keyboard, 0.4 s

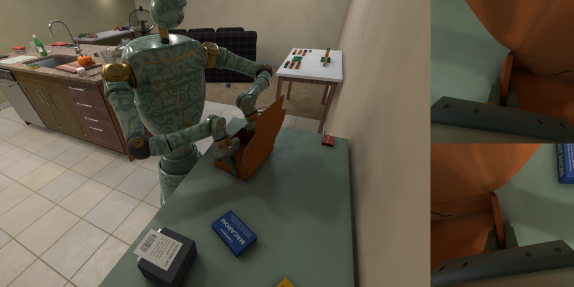R 57 603 607, 37 86 -36, -61 -7 -79, 12. L 210 600 800, 43 84 -33, -62 1 -79, 9. Base. Camera 638, -3 60 80, 100 5 0

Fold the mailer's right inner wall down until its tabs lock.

R> x3 L> x9
